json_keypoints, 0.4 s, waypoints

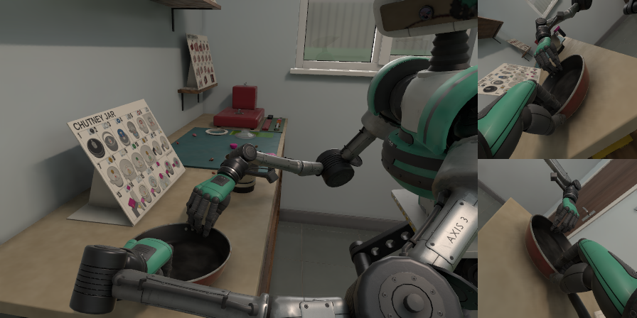R 522 47 837, 26 34 -90, 21 90 39, 0, tips 16 42 124, 22 54 126, 4 53 126, -12 55 121, -27 53 108. L 554 254 839, 15 -35 -92, 7 94 -34, 0, tips 17 -41 124, 23 -53 126, 5 -53 125, -12 -54 120, -27 -58 109. Base. Camera 339 709 1244, 15 -94 -32, -99 -17 3
{"right": {"points": [490.2, 6.5, 945.9, 519.5, 38.0, 833.4, 523.6, 55.9, 841.2], "thumb": [15.8, 41.5, 124.1], "index": [21.9, 53.5, 126.3], "middle": [3.8, 52.5, 125.5], "ring": [-11.9, 55.1, 121.3], "little": [-26.9, 52.8, 108.2]}, "left": {"points": [536.0, 295.7, 949.7, 554.4, 263.0, 835.3, 553.0, 244.3, 842.1], "thumb": [17.1, -41.0, 123.9], "index": [23.3, -52.9, 126.5], "middle": [5.3, -52.7, 125.3], "ring": [-11.6, -54.5, 119.6], "little": [-26.9, -57.6, 108.6]}, "base": [0.0, 0.0, 0.000]}

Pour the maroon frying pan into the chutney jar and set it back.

{"right": {"points": [490.0, 6.6, 946.5, 519.2, 37.9, 834.0, 523.5, 55.8, 841.8], "thumb": [17.3, 78.5, 103.1], "index": [18.7, 30.4, 115.2], "middle": [4.7, 42.5, 120.3], "ring": [-12.6, 51.3, 119.7]}, "left": {"points": [535.8, 295.8, 950.2, 554.2, 263.3, 835.8, 552.8, 244.5, 842.6], "thumb": [19.9, -75.1, 104.9], "index": [18.8, -32.7, 117.4], "middle": [5.0, -40.9, 118.6], "ring": [-11.4, -53.2, 119.4], "little": [-26.9, -58.0, 108.6]}, "base": [0.0, 0.2, 0.000]}
